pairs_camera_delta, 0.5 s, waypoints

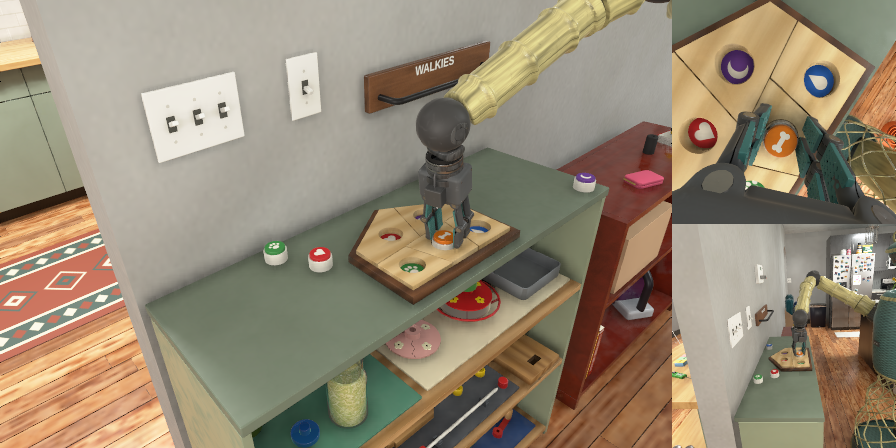R 214 10 980, 18 74 65, 80 27 -53, 44. Base. Camera 582, -5 -85 -52

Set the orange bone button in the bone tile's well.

position x=+0 y=+0 z=+0 rotation rx=-0.1 ry=+0.0 rz=+0.0 grip=+15 | base forward=+0 left=+0 turn_left=+0.0
